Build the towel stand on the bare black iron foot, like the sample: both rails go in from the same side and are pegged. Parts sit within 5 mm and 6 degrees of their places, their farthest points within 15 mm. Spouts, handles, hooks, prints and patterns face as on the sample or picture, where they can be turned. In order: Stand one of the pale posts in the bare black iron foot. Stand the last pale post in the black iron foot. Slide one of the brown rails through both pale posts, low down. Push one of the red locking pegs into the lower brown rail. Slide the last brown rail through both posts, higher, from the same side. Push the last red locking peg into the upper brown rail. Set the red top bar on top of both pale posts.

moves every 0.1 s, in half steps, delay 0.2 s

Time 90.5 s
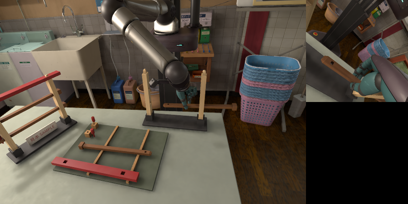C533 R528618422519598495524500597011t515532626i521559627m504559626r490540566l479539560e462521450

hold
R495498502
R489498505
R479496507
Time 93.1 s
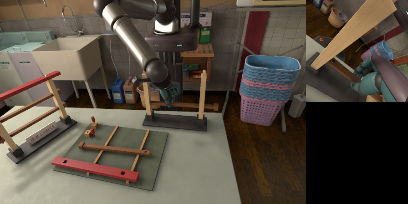C533 R508618426516599495524501597011t515534625i521560627m504560626r490540566l479539560e453517459

R459498512
R469498509e482502519
R477498508
R489498505
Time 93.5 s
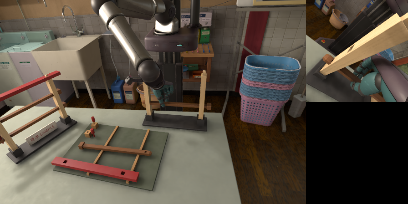C533 R502618428516599495524501597011t515534625i521560627m504560626r490540566l479539560e451516461

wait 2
R499498503
R497498503
hold
R495498502
hold
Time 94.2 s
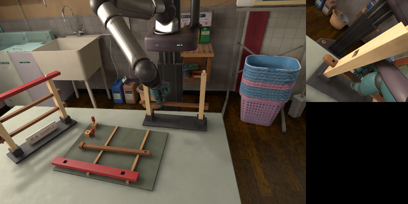C533 R500618429516599495524501597011t515534625i521560627m504560626r490540566l479539560e449516463

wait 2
R499498503t499501499i500498499m500499499
Rt500501500i500499500m500499500
Rt500499500i500501500m500501500
Rt500498500i499503500m500503500
Rt501496500i499505500m500505500
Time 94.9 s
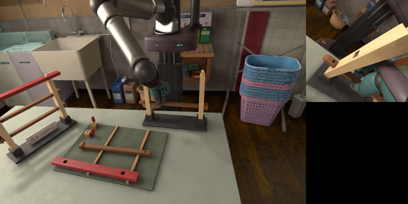C533 R500618429516599495524501597014t514532625i521561627m503561626r490540566l479539560e449516463

Rt501489499i501511499m501511499
Rt500492499i502508499m502507499
Rt500495499i503504499
hold
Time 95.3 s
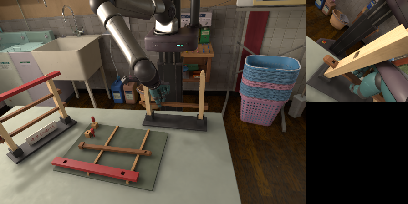C533 R499617429516599495524501597029t515525625i521569626m504569626r490540566l479539560e448516464

Rm501500500
Ri501500500
Rt500501500
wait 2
R502490499504502500500
R503480497509508500500
R505462491521518502500
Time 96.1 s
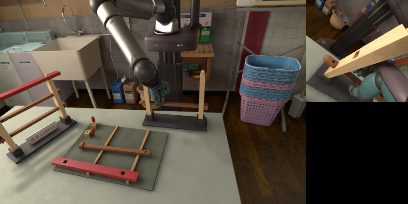C533 R500617429516599495524501597032t515524624i524570625m506571625r490540566l479539560e448516463

R510448487529528502500
R513438481539538504500
R516434473544546506500
R513438470546550510500
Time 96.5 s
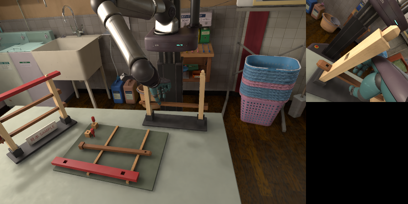C533 R501609427515598509538486591032t515524624i524570625m506571625r490540566l479539560e451516461

R511444471544554511500
R504452474541556513500
R497458477538558512500
R487466480534560513500
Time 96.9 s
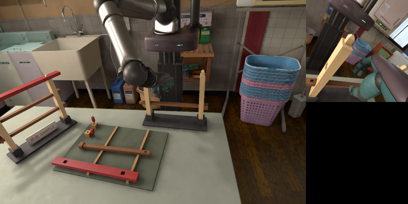C533 R503600423515595528562469572032t515524624i524570625m506571625r490540566l479539560e454516458

R479472483532562512500
R472478486529562511500
R465484489526564510500
R457490493524566509500
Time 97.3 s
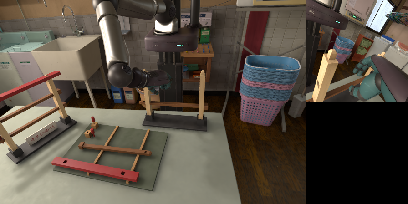C533 R500594419522588542587463533032t515524624i524570625m506571625r490540566l479539560e452516460

R451494498521568508500
R444498501518568507500
R438500503516568506500
R433506508515568504500
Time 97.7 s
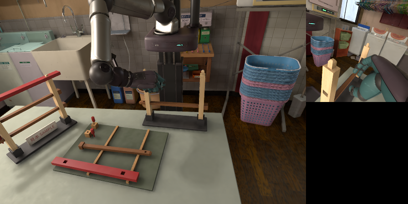C533 R492592418535584542594466491032t515524624i524570625m506571625r490540566l479539560e445513469

R430508509513568501500
R425512514513570499500
R421516515510570498500
R417520520509570496500e462504598
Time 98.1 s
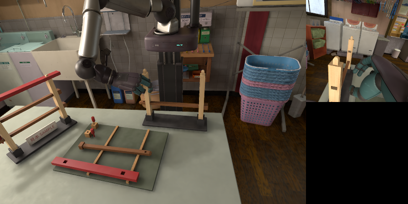C533 R481594419549581532582470451032t515524624i524570625m506571625r490540566l479539560e438510483

R413522521510570493500
R412524524509568491500
R410526525510568489500
R408530525510568489500
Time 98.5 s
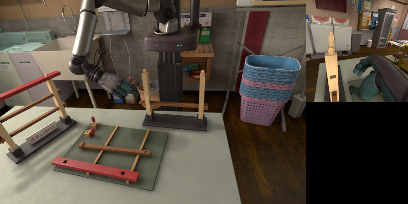C533 R466597421562577514553471420032t515524624i524570625m506571625r490540566l479539560e432511500

R407532526510566487500
R407534528510564487500
R408536530511564484500
R408538530510564483500
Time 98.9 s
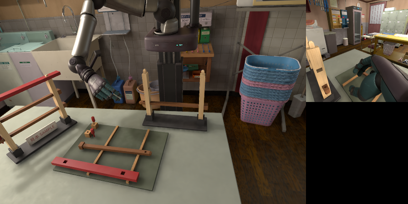C533 R452602424568573495521474406032t515524624i524570625m506571625r490540566l479539560e429514511

R406540531512562482500
R406542531512560482500
R408544530513560479500
R408546530512560477500
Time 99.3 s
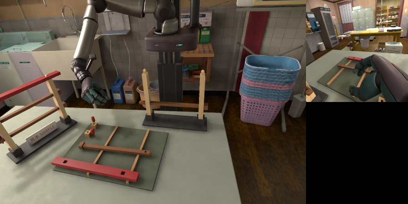C533 R434609429570566470477481405032t515524624i524570625m506571625r490540566l479539560e428521526

R412550528512558477500
R421550524511550480500
R434550519510542483500
R453542512508530488500
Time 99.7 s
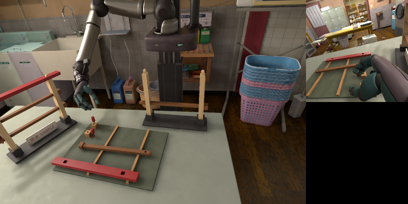C533 R418618433565559452444493417032t515524624i524570625m506571625r490540566l479539560e428527533

R470532507506520493500
R486518504
hold
hold
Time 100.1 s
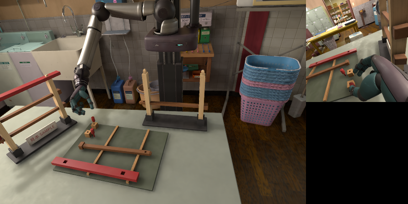C533 R411624434561557445433500426032t515524624i524570625m506571625r490540566l479539560e428532534

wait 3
R504498500
hold
R504498498
hold
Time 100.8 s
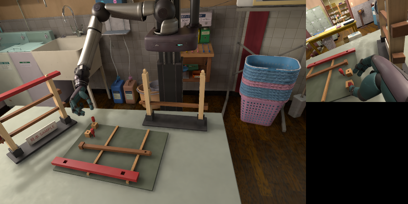C533 R411624434560557445433500426032t515524624i524570625m506571625r490540566l479539560e428532535

hold
Rt507502500i497497500m497492501
Rm498485494
Rm499485493
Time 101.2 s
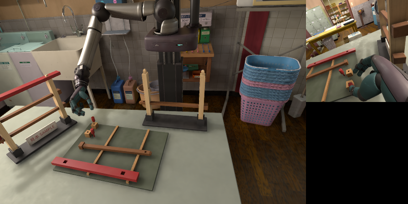C533 R411624434560557445433500426031t516524624i523570625m505569626r490540566l479539560e428532534

Rm501485492
Rm501487491
Rm501487491
Rm500488490
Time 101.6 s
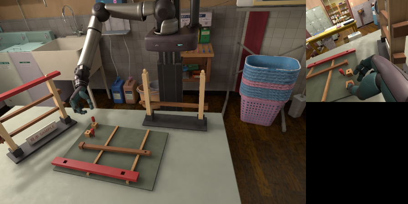C533 R411624434560557445432500426018t522525624i521568625m505549616r490540566l479539560e428532534

Rm500489489
Rm500490488
Rm500491488
Rm500495490
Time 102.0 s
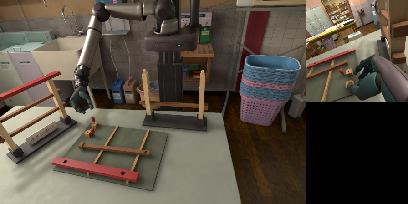C533 R411624434560557445433500426010t522526624i521568625m505534602r490540566l479539560e428532534

Rm500498493
Rm500500494
Rm500500495
R504502500m500501495
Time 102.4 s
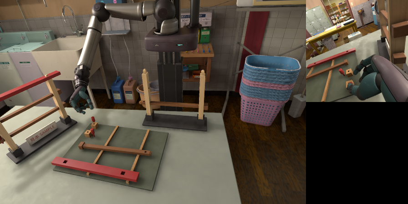C533 R411624434560557445432500426008t522526624i521568625m505529590r490540566l479539560e428532534

R506508499m500501495
R511518495m500501495
R514526492497500499500m500501495
R515530489m500502495
R515532489m500502496
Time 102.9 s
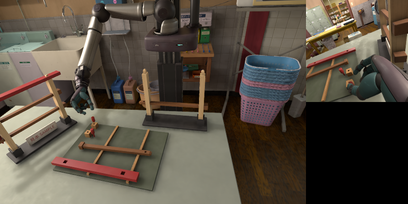C533 R411626434560557445433500426008t522526624i521568625m505530584r490540566l479539560e427534534

R515530489m500502496
R514528492m500502496
R510520493m500502496
R508514494m500503496
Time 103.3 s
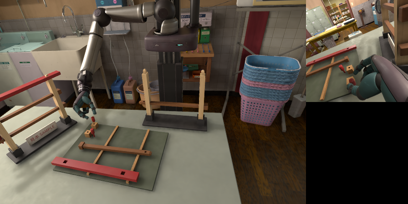C533 R414631432561556444433500426009t522526624i521568625m505532578r490540566l479539560e427539533

R505506498
hold
hold
Rt499506501i500493500
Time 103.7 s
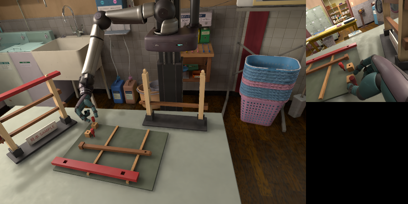C533 R415635430561556444433499426011t522526624i521568625m505536572r490540566l479539560e427542533

Rt499508501i500492500
hold
hold
hold
Rt501502499i500498500
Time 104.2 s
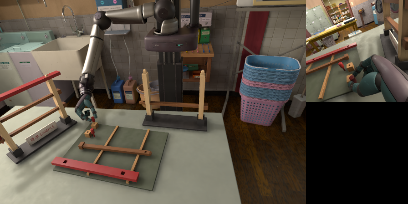C533 R415635430561556444433499426001t521532625i521561625m505536572r490540566l479539560e427542533

Rt501503498i500497500
Rt501503497i501496499
Ri501495499
Ri500495498
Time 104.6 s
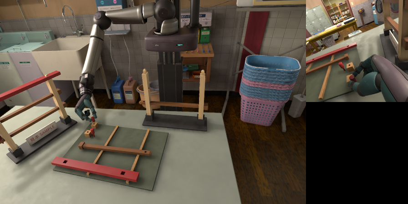C533 R415635430561556444433499426000t522533624i521560626m505536572r490540566l479539560e427542533

Rt500503500
hold
hold
R502494499
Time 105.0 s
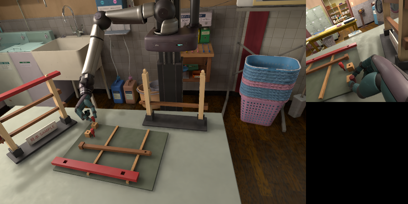C533 R415635430561556444433499426000t522532623i522559625m505536572r490540566l479539560e427542533

R502490499
R503478501
R501464502
R501450502
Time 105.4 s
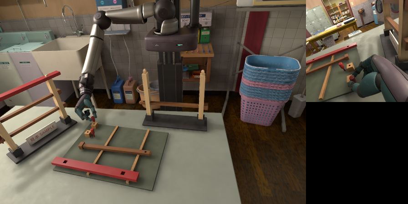C533 R415634430561556444433499426000t522532624i522559625m505536572r490540566l479539560e427542533

R501444502
R503450501
R503462501
R503478501
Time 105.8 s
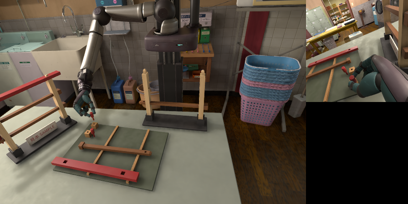C533 R415626430561556444432499426000t522532624i522559625m505536572r490540566l479539560e428534535

hold
hold
hold
R503496501495500502500
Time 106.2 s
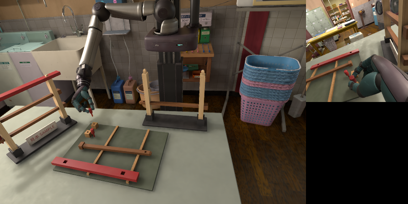C533 R415622431561556444432499426000t522532624i522559625m505536572r490540566l479539560e428532535

R503492503488500503500
R502490505476500504500
R503488507464500507500
R501492508457500511500e517588549
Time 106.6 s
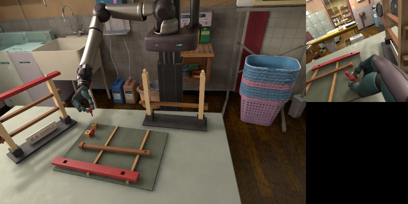C533 R415621431560554441433494426000t522532624i522559625m505536572r490540566l479539560e428535538

R504494509453500512500e522598540
R503498507452500510500
R503498507456500509500
R502502505464500507500
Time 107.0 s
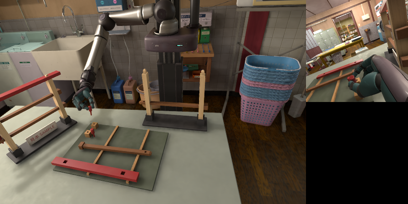C533 R415619431557540428434471431000t522532624i522559625m505536572r490540566l479539560e432551546

R502500505474502505500
hold
hold
hold
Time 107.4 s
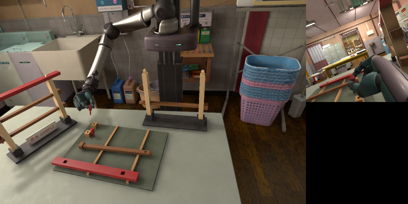C533 R415619432556529422435457438000t522532624i522559625m505536572r490540566l479539560e435562547

hold
R511494500502496499500
R523490498504494500500
R548480499509488500500
R569472498513484499500
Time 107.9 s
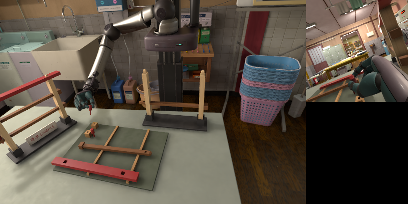C533 R415619432556528422435457438000t522532624i522559625m505536572r490540566l479539560e435562547

R591464499517478499500
R607462499522476499500
R616460499524476500500
R619462502527476501500
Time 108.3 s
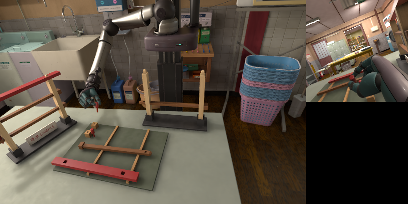C533 R426615432563533429441461429000t522532624i522559625m505536572r490540566l479539560e433554549

R622462505527480501500
R623464506528482503500
R626468507528486503500
R623472506528488503500
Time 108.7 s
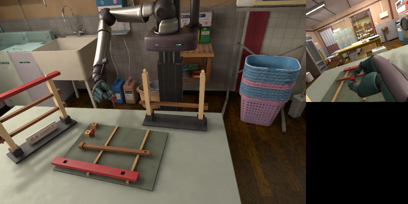C533 R449608433572544446452475416000t522532624i522559625m505536572r490540566l479539560e432536549

R615482503528490503500
R599492502526492504500
R574502500521494502500
R550506500513496501500
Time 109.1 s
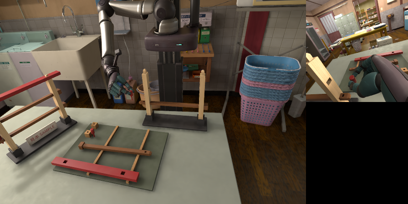C533 R470605434574553459458489410000t522532624i522559625m505536572r490540566l479539560e432528548

R526504499
hold
hold
hold
